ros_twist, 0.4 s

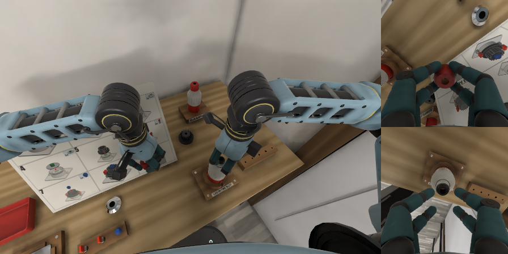R 306 -126 926, -1 -1 -100, 66 -75 1, 31, tips 18 -24 131, 19 24 131, -19 23 131, -19 -23 131. L 331 97 902, 0 0 -100, 34 94 0, 10, tips 19 14 129, 19 -12 129, -19 -13 129, -19 14 129. Base. Head -6 53. Camera 127 -7 1323, 60 -6 -80, -10 -99 0

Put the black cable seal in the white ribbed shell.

right_twist: {linear: {x: 0.218, y: -0.079, z: -0.003}, angular: {x: 0.02, y: 0.00, z: -0.32}}
right_gripper: {position: 0.032}
right_thumb: {thumb_x: 0.000, thumb_y: 0.000, thumb_z: 0.000}
right_index: {index_x: 0.000, index_y: 0.000, index_z: 0.000}
right_middle: {middle_x: 0.000, middle_y: 0.000, middle_z: 0.000}
right_ring: {ring_x: 0.000, ring_y: 0.000, ring_z: 0.000}
left_twist: {linear: {x: -0.013, y: -0.213, z: 0.041}, angular: {x: -0.01, y: 0.01, z: -0.08}}
left_gripper: {position: 0.000}
left_thumb: {thumb_x: 0.000, thumb_y: 0.000, thumb_z: 0.000}
left_index: {index_x: 0.000, index_y: 0.000, index_z: 0.000}
left_middle: {middle_x: 0.000, middle_y: 0.000, middle_z: 0.000}
left_ring: {ring_x: 0.000, ring_y: 0.000, ring_z: 0.000}
cmd_vel: {linear: {x: 0.000, y: 0.000}, angular: {z: 0.000}}
head: {pan: 0.00, tilt: 0.00}
